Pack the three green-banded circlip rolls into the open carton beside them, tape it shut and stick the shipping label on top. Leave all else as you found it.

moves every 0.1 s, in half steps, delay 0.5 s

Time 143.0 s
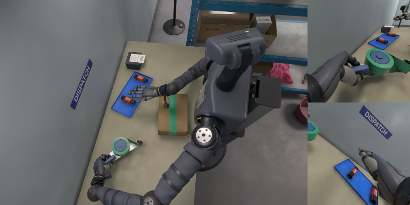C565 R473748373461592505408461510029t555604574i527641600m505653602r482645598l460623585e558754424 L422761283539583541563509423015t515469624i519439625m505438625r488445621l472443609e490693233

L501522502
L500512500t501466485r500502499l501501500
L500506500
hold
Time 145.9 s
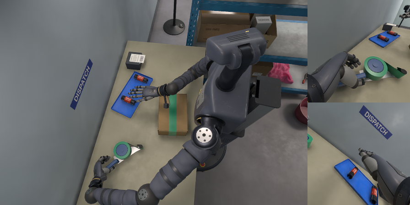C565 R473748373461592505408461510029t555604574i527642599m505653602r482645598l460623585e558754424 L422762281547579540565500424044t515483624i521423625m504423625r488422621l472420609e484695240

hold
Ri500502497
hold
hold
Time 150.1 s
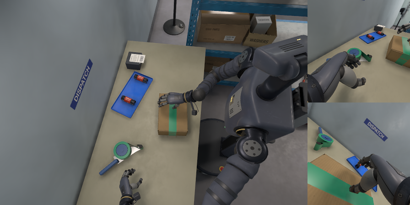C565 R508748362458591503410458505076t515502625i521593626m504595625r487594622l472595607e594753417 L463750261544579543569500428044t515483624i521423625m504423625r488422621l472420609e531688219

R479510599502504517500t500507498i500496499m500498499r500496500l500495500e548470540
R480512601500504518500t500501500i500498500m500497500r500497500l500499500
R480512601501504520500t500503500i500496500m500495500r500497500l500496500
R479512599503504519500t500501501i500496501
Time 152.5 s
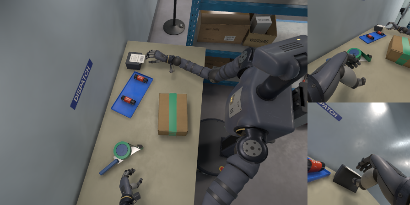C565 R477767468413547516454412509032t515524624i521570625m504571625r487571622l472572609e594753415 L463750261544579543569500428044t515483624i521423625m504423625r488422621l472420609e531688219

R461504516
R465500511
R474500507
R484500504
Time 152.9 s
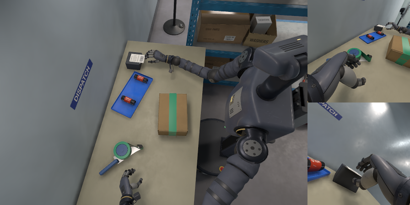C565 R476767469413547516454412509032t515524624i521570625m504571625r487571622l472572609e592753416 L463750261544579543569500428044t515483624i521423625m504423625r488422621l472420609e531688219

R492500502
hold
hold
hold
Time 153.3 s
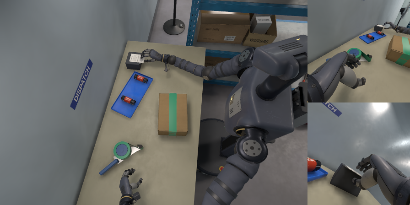C565 R468768472413547516454412509032t515524624i521570625m504571625r487571622l472572609e582748418 L463750261544579543569500428044t515483624i521423625m504423625r488422621l472420609e531688219

Rt500505500i500495500m500496500r500495500l500495500 L518502513503502505500
R500498500 L539504532506506512500
R502482499t500505500i500495500m500496500r500495500l500495500 L561504547511508521500
R502464499t500504500i500495500m500496500r500495500l501494500 L574502561512508528500
R501448502t500504500i500495500m500496500r500495500l501494500 L584504567513510529500
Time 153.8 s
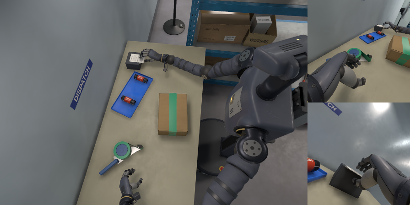C565 R466768472413547516453412509032t515524624i521570625m504571625r487571622l472572609e579746419 L463750261544579543569500428044t515483624i521423625m504423625r488422621l472420609e531688219

R501436502499500498500t500504500i500495500m500496500r500495500l500494500e533502528 L588506569515512528500
R500418500499500494500t500504500i500495500m500496500r500495500l500495500e547492555 L586506570515512528500
R503402496499498494500t500504500i500495500m500496500r500495500l500495500e557474583 L586508570515512528500
R510400477499490494500t500504500i500494500m500496500r500495500l500494500e564454606 L588508569515512528500
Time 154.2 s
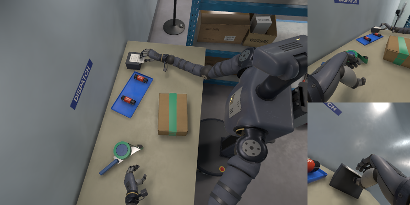C565 R466766472413547516453412509023t515528624i521565625m504567625r487566622l472568609e580747419 L470751268539581545566509425044t515483624i521423625m504423625r488422621l472420609e538688213

R521420453499480494500t500504500i500494500m500496500r500494500l500494500e568440609 L588508569516510530500
R532452432500470496500t500505500i500494500m500496500r500494500e558454572 L585506568516510530500
R536480418500464496500t500505500m500495500r500496500 L584508567513512529500
R538494413499462498500t500505500m500495500 L584510567514512531500
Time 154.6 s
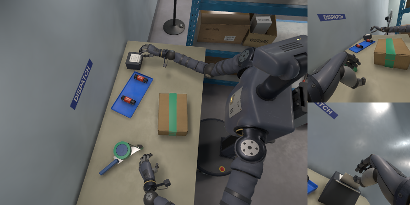C565 R466752472415550516451413509012t515533624i521559626m504562625r487560622l472560609e587747425 L488752283524583550555531422044t515483624i521423625m504423625r488422621l472420609e550686206

R539496414500462500500m500495500 L585510568516512530500
R539498414500462500500t500506498i500496498m500499499 L582508568515512528500
R537496415500462500500 L578508563513512529500
R537496415500462500500m500501500e513498504 L560506550510508524500
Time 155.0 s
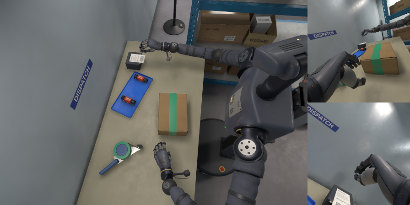C565 R471735463415553505447415502002t515538624i521553626m504557625r487553622l472553609e601736446 L507754298510581558540550423044t515483624i521423625m504423625r488422621l472420609e555686203

R536498414502462499500 L540504533508506516500
R536498414502462499500 L524502519505504509500
R536496414500462500500 L511502508
R536496414499462498500 L504502503
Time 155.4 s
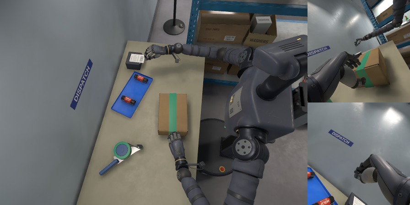C565 R479734443418554481447416487000t515541625i521552626m504551625r487551622l472553609e608736446 L525755313499575566521564426044t515483624i521423625m504423625r488422621l472420609e555692204

R536498414499462498500e490496503
R534498414500464500500
R534496414502464499500
R535496412501462497500
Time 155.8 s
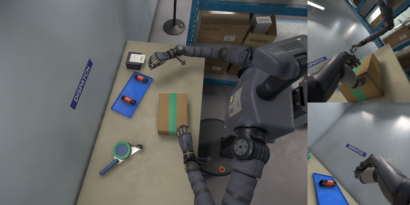C565 R488734423427555460453416472000t515542624i521552626m504552625r487551622l472553609e611736447 L535756322492571570509571430044t515483624i521423625m504423625r488422621l472420609e555698206

R535496412500462500500
R533498413500462500500i500497499e469504492
R533498413502462499500
R535496412501464497500
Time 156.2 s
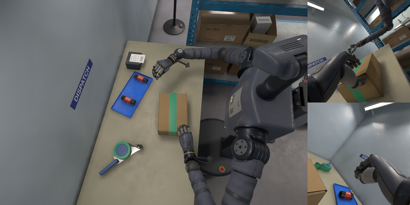C565 R496733403441555441462417460000t515542624i521552626m504552625r487551622l472553609e609736447 L535756322492571570508571430044t515483624i521423625m504423625r488422621l472420609e555699206

R535496412501464497500
R533500413500464500500
R530504419500466500500
R524512438500474500500e464504478
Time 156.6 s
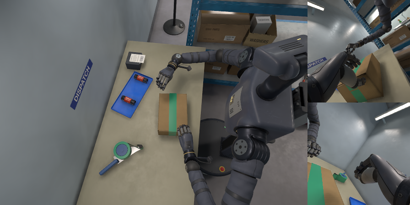C565 R505733383460556427474417450000t515542624i522552626m504552625r487551622l472553609e603737445 L535756322492571570508571430044t515483624i521423625m504423625r488422621l472420609e555699206

R516516458500482500500e477502485
R509512477500490500500e489504488
R504506491500496500500
hold
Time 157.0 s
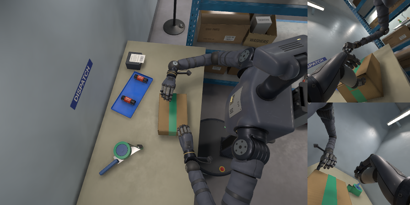C565 R513733363482557420488418444000t515542624i522552626m504552625r487551622l472553609e594739440 L535756322492571570508571430044t515483624i521423625m504423625r488422621l472420609e555699206

hold
R500500500
hold
R499500503i499497499l500501500
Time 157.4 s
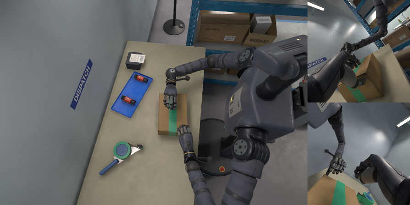C565 R517735353494557418497418443000t515542624i522552626m504552625r487551622l472553609e589740436 L535756322492571570508571430044t515483624i521423625m504423625r488422621l472420609e555699206

R496502518500508500500t500498500i500502500m500504500r500505500l499505500
R493506538500516500500t500488501i501513502m500512501r500514501l499510500
R488512560498524501500t500482500i500516500m500516500r500517500l500517500
R483516576498532501500t500484500i499516500m500513500r500511499l500513500
R480518583499536503500i499508499r500508499l500509500
R481518584499536503500l501504500e557498518
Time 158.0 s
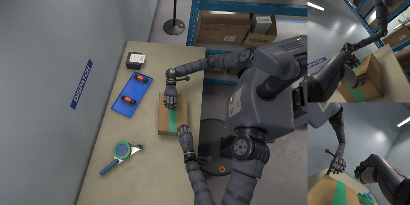C565 R517736353494557418496418443000t515542624i522552626m504553625r487551622l472553609e589740436 L535756322492571570508571430044t515483624i521423625m504423625r488422621l472420609e555699206

R481518584497536504500i500500499e553496515
R479518585497536504500
R479520585498536501500
R479520585498536501500
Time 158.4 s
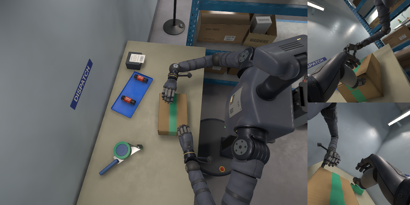C565 R514738367477556421485417445029t515525624i521569626m504569625r487567621l472570609e598741440 L535756322492571570508571430044t515483624i521423625m504423625r488422621l472420609e555699206

R478518584499538503500
R478518584499538503500e532506492
R480518583499536503500e527508491
R478518584499536503500e519512485
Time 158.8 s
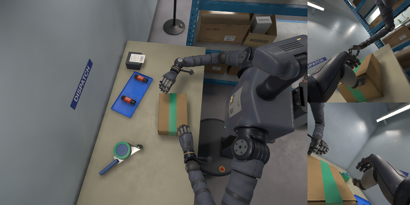C565 R508742386455554429473416453032t515523624i521570625m504570625r487571621l473572610e610740443 L535756322492571570508571430044t515483624i521423625m504423625r488422621l472420609e555699206

R477518582496538502500e515514481
R477518582497538504500
R478518584499536503500
R477518582498536501500
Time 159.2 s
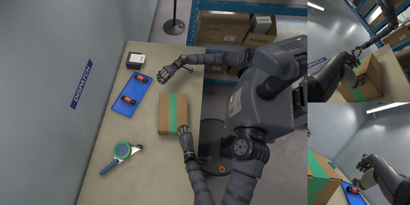C565 R503746406436553444462415463032t515523624i521570625m504570625r487571621l473572610e618742441 L535756322492571570508571430044t515483624i521423625m504423625r488422621l472420609e555699206

R475518583498538501500
R475518583499538503500e484518474
R477516582499538503500e480516474
R477518582499538503500e472518472
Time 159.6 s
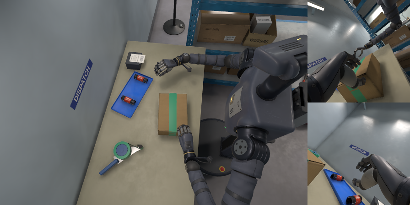C565 R497750425422550463456414476032t515523624i521570625m504570625r487571621l473572610e621745437 L535756322492571570508571430044t515483624i521423625m504423625r488422621l472420609e555699206

R474518581499536503500
R472520580499536503500
R464532573498532501500
R454544560498526501500
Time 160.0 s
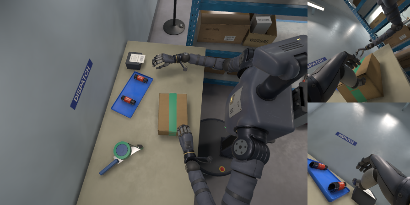C565 R492754444414549485452413490032t515523624i521570625m504570625r487571621l473572610e619749432 L535756322492571570508571430044t515483624i521423625m504423625r488422621l472420609e555699206

R458542536
R469536514500506500500
R482520505
R494508501
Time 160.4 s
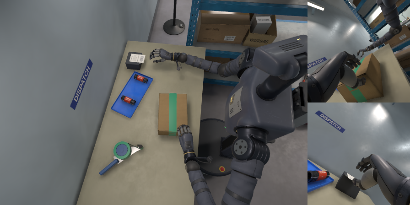C565 R486759463412547508453412504032t515523624i521570625m504570625r487571621l473572610e611752425 L535756322492571570508571430044t515483624i521423625m504423625r488422621l472420609e555699206

R498502501
hold
hold
hold
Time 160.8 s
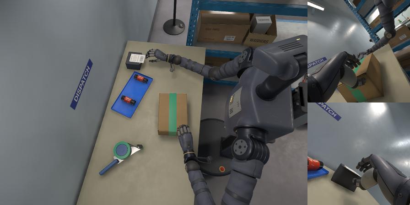C565 R478767470413547516454412509032t515523624i521570625m504570625r487571621l473572610e595753419 L535756322492571570509571430044t515483624i521423625m504423625r488422621l472420609e555699206

R488500502
R473500505
R463498506
R461500507
